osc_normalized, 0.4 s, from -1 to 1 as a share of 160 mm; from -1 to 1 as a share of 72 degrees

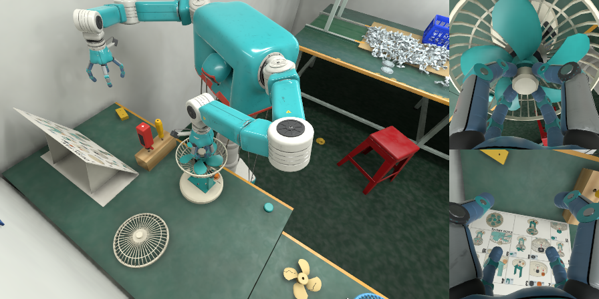R 496 -204 318, 1 0 -100, 14 99 0, 89, tips 0 -51 123, 52 0 123, 0 51 123, -51 0 123. L 309 256 234, -1 0 -100, 41 -91 0, 27, tips 0 21 123, 20 0 122, 0 -19 122, -21 0 123. Base. Camera 547 716 901, -37 -51 -78, -86 51 8

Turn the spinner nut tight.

[0.000, 0.000, 0.000, 0.000, 0.000, 0.000, -0.42, 0.000, 0.000, 0.000, 0.000, 0.000, 0.000, 0.000, 0.000, 0.000, 0.000, 0.000, 0.000, -0.003, -0.004, -0.003, 0.000, 0.000, 0.000, 0.37, 0.000, 0.028, 0.001, 0.028, 0.000, 0.000, 0.000, -0.031, 0.000, -0.034, 0.000, 0.001, 0.000, 0.000, 0.000]
